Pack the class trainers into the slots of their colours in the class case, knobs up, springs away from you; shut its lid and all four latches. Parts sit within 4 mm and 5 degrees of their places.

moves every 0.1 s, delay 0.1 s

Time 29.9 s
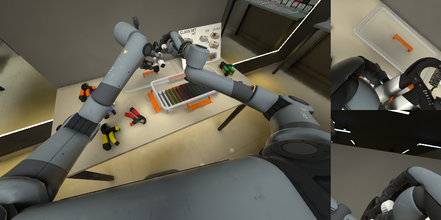C556 R499576392437562546500441580015t516528623i525561624m506560624r486543556e600579297 L489587381578550538561426472060t517492624i527417624m506413625r486457556e431589285

R499498499 L479486489500501500500t500511499i501487500m500487499r500503506
R499497499500500500500 L475491487501505502500t500514500i501486500m500483500r500502507
R499498500 L475500487504510505500t500513499i501485499m500485500r500501506
R498501499498499498500 L478511488506516507500i501492499m500493500r500500504
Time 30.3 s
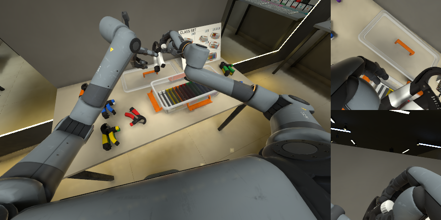C556 R499575392437563546500441581015t516528623i525560624m506560624r486543556e600579298 L479584376578552534562429465092t516507623i528400625m506396625r487460564e424591281

R498505499496498495500 L482521489508521509500i500497500m500500499r500500503e474507482
R497510499495498492500t504523492m500488494 L484526489510524511500m500502500
R495515498493497489500t504526491i499487495m500486494 L484528488510525511500
R494517497490496486500t504529489i499485494m500485493 L485527488510525511500
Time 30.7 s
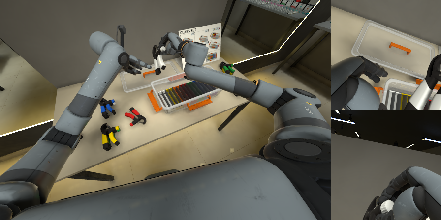C556 R497581391444573538490448585015t516528623i525560624m506560624r486543556e600571301 L472595370578561514554446436096t517510623i529397624m506395625r487460566e413594273

R494518497489496484500t505531488i499484494 L485527489510525511500
R494520497489496484500m500484492 L485525489510524511500
R493521497489496484500i499485494 L486522488510524511500i500499500
R493520497489496484500 L486520488510525512500
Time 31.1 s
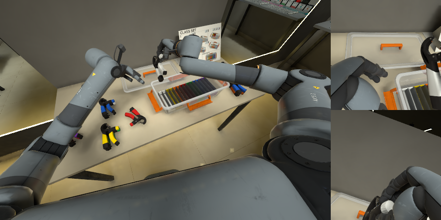C556 R495590389461590521474467591015t516528623i525560624m506559624r486543556e596559307 L465607365568574497533466412096t517510623i529397624m506396625r487460566e406595265

R493519497490496484500 L486519488510525512500
R492520498490496484500 L486519488510525511500
R492521498489496483500 L486520487510525511500
R492520498489496484500 L486522487510525511500
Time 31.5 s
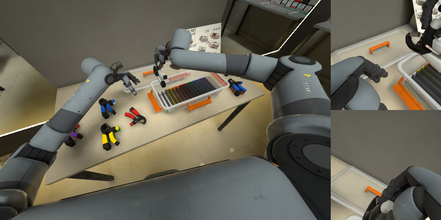C556 R492600387484599504463490592015t516528623i525560624m506559624r486543556e587554314 L458616359550586487501484401096t517510623i529397625m506396625r487460566e399594260

R493520497490496486500e473494513 L486527487510525511500
R496520495492497488500e479496509 L486532486509524511500
R499518492495498491500e486499506 L487535486510524511500
R502515491497498494500 L487537486510525511500
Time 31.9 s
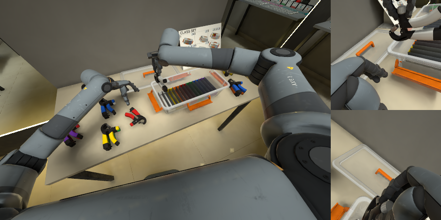C556 R491609385502600491458509590015t516528623i525560624m506559624r486543556e578553318 L452630353528595486466496406096t517510623i529397625m506396625r487460566e396594254

R503512491498499497500 L488536487509524511500
R504509492 L490531488508519510500
R503505494 L493520492506513507500
R501502497 L496511495503508503500
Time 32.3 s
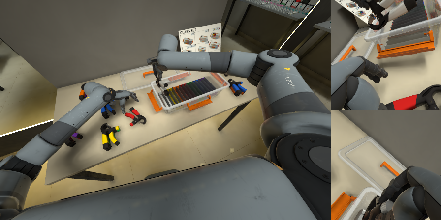C556 R492614381505599489458512590015t516528623i525560624m506559624r486543556e579554317 L447644349511599492441500419096t517510623i529397625m506396625r487460567e394594251

L498504498501503501500
hold
hold
R500499499 L500500500
R502501499501501500500 L500504499t500491501i500504500m500505500
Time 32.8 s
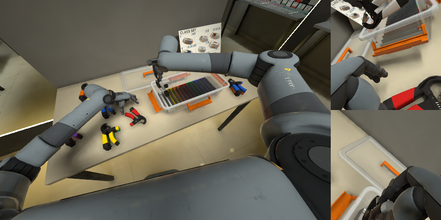C556 R492614381505599489458512590015t516528623i525560624m506559624r486543556e579554317 L446645348510599492439500421096t517510623i529397625m506396625r487460567e394594250

R506506499502504500500 L501511499i500504500
R509514498503506501500 L503520498i500503500m500505500
R510520497504506501500 L504527498t500495500i500499498m500505500
R509525495505505502500 L503528498t500495500m500505500
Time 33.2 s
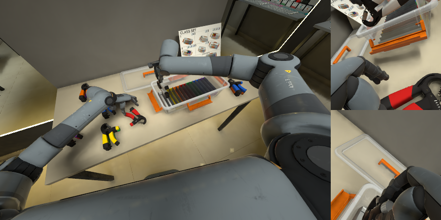C556 R495619381503600493464508593015t516528623i525560624m506559624r486543556e582558316 L447651348510599492439500421081t517501624i528405627m506401625r487460567e396597250

R505529493505502502500 L502523498t500495500i500498498m500505500
R503530493504500502500e505515495 L502515498t500494500i500502499m500505500
R502528494505500503500e506515494 Lt500495500i500505500m500505500
R502525494506500503500e506517493 L500501500t500495500i499505500m500505500
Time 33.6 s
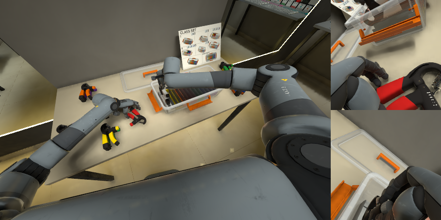C556 R497631379500600501466500594015t516528623i525560624m506559624r486543556e585565313 L448660347510599492439500421072t517495624i528405625m506408625r487460567e398599250

R501522494507498503500e507518491 L500500500t500501500i499506500m500505500
R501519494507496503500e508517490 Li499505500m500505500
R501517494507496503500e507515491 Lt500502500i499505500m500505500
R501514495505496503500e506511493 Li499505500m500505500
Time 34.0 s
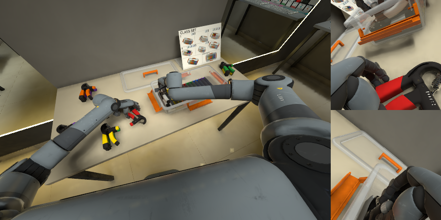C556 R498641376496599511463488592015t516528623i525560624m506559624r486543556e588572309 L448660348510599492439500421065t517495624i527412625m506414625r487460567e398599250

R501510497 Li499505500m500505500
R499505498 L499499499i500505500m500499500
R498502499500500500500 Li500505500
L499500500i500505500
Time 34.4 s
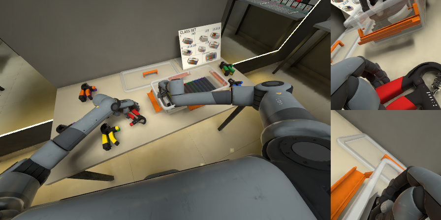C556 R498644376494599514461484591015t516528623i525560624m506560624r486543556e588574308 L448660347510599492439500421062t517496623i527418625m506416625r487460567e397599249

Li500505500
Lt500487500i500505500m500506499r500500499
Lt501473498i499510499m500513498r500500497
Lt502463494i499516497m500517496
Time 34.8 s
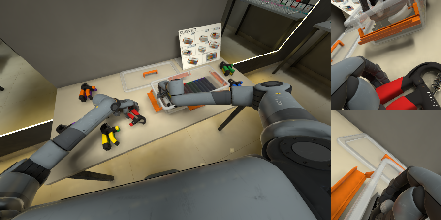C556 R498644376494599514461485591015t516529623i525560624m506560624r486543556e588574308 L448660347510599492439500421058t516494624i527421625m506417624r487460566e397599250

Lr500500497
Lt503464493i498519496m500518496r500500497
Lt504466493i498519496m500518496r500500497
Lr500500497
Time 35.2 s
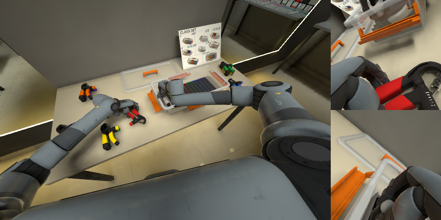C556 R498644376494599514461485591015t516529623i525560624m506560624r486543556e588574308 L448660347510599492439500421052t516489623i526422624m506419624r487460562e397599250

R500500499
Lr500499497
Rt503519494i499490496m500490495
R500499500t501503499i500498499m500498499
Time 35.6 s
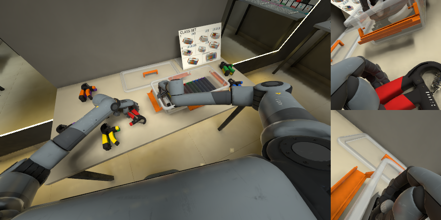C556 R498644376494599514461485591015t516528623i525561624m506560624r486543556e588574308 L448660347510599492439500421051t516489623i526422624m506420624r487459558e397599250

Rt500499500i500501500m500501500 Lr500499499
Rt500499500i500501500m500501500
Rt500499500i500502500m500502500
Rt500498500i500502500m500502500
Rt500494500i501508500m500509500r500499503 L501499500
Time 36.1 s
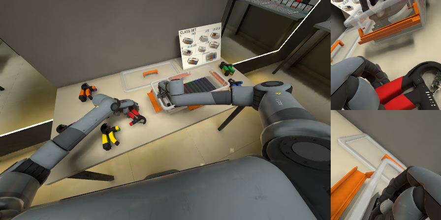C556 R498644376494599514461485591020t516526623i525563625m506562624r486543556e589574308 L448660347510599492439500421051t516489623i526422624m506420624r487458557e398599250

R501499500t500489500i501513500m500514500r500498506 L501498500
R501497499t500492500m500512500r500498507 L500492500
R500495499r500498506 L500481500
R500490498r500499505 L500469500
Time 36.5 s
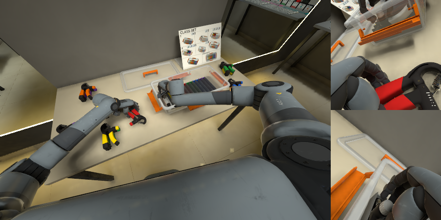C556 R498643375494599514461484591042t516517623i526575625m506576625r487541562e589573308 L448657347510599492439500421051t516489623i526422624m506420624r487458557e396598249

R502482497i500501500 L500455500e487484502
R503474497 L500446501499499500500e487480505
R502467497 L501443503498498499500
R500461498502501501500t501501500 L503447507496495496500
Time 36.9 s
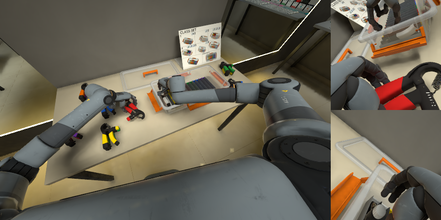C556 R499635374494599514461484591044t516516623i526577625m506577625r487540566e592568308 L448638348510599492440500420051t516489623i526422624m506420624r487458557e392591251

R498457500504504502500e506483501 L507457514491490493500
R496455501506507504500e504486501 L510468521487486490500
R494455503508510506500e501492501 L512476525484482487500
R492455503510511507500e497495503 L512479527483480486500
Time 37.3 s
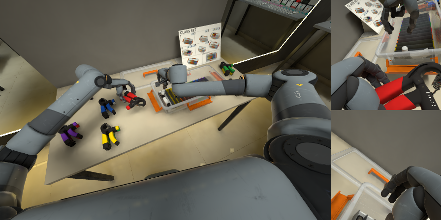C556 R497615375490597522469476592044t517516623i526577625m506577625r487540566e594562309 L452620354525595481454494411051t516489623i526422624m506420624r487458557e395587262

R491455502512512507500 L513480527483480487500
R491455502512512507500 L512479526484480487500t505467493m500516496r500499499
R491454502511512508500 L512479525484479487500
R491454503511512508500e485498509 L512481525484479487500
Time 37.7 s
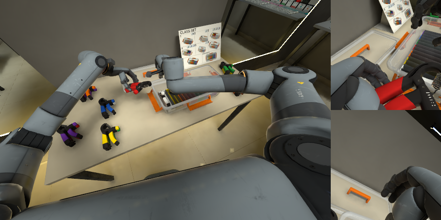C556 R493594377485590541490457590044t517517623i526577625m506577625r487540566e590562311 L458611366551580469480476405051t517489624i526422624m506420624r486457556e403584273

R492455503512512507500e484495510 L514481525484480487500
R492455503512513507500e481495511 L514480526483480486500
R491456502512513507500e477495512 L513481525483480486500
R491458503511512507500e477494511 L513481524484479487500
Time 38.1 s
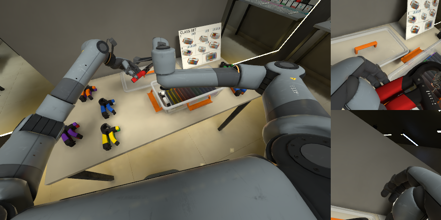C556 R490574379485579559512442581044t517517623i526577625m506577625r487540566e582560316 L465601377576558470501453412051t518489624i526422624m506420624r486457556e411580282

R491463506510511506500 L514480523484479487500
R492474509508509505500 L514480523484480487500
R494492513506505503500 L513482522484480488500
R496504515503502502500 L512484520486482489500
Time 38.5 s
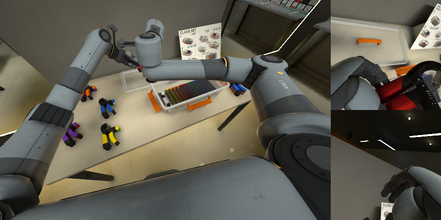C556 R486560382488569571529434569044t517517623i526577625m506577625r487540566e573559319 L471592388593535484514431429051t518489624i526422624m506420624r486457556e419575288

R498508512 L510488514490487492500
R499506507 L506492508494492495500
Lt502467493
hold
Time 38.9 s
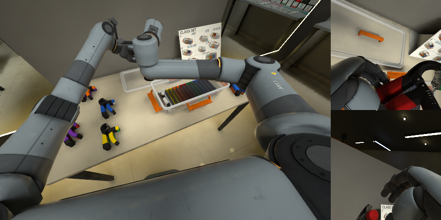C556 R485563387488568572531433568044t517517623i526577625m506577625r487540566e571560319 L475588394597523497517420442051t518489624i526422624m506420624r486457556e422573290

R500500499
R500500500 L499499500
R500502502500501500500t500504500i500496500m500496500 L500499500
R499505507t500505500i500495500m500495500
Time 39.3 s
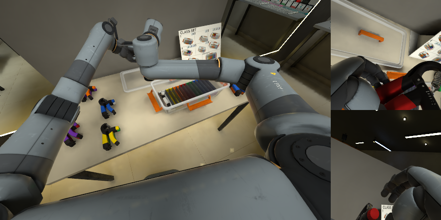C556 R485563387488568572531433568043t517517623i526577625m506577625r487540566e571560319 L475587394597523497517420442051t517489624i526422624m506420624r486457556e422573290

R498509513500501500500i500495500m500495500e496500501
R498514518t500504500i500495500m500495500e493500502
R497516520500501500500i500495500m500495500
R497515518t500503500i500495500m500495500
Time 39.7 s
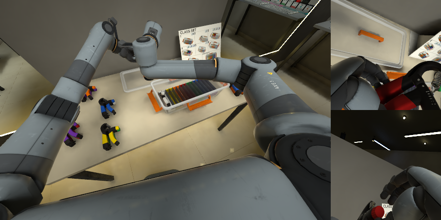C556 R484568394490568572532433567031t517522623i526570625m506570625r487540566e568561320 L475587394597523497517420442051t517489624i526422624m506420624r486457556e422573290

R498512513t500503500i500495500m500495500
R500506506500500500500t500504500i500495500m500495500
R500502501t500504500i500495500m500495500
Rt500504500i500495500m500495500
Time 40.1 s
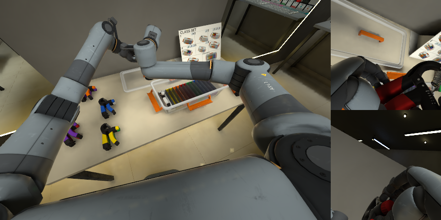C556 R484572398490568572532433567022t517525623i525564625m506564625r487540566e567562320 L475587394597523497517420442051t518489624i526422624m506420624r486457556e422573290

Rt500505500i500499500m500495500
Rt500503499i500498499m500498499
Rt501515496i499492497m500493496r500500499
Rt502527491i499485495m500488494r500500497
Rt503532487i499483493m500485492
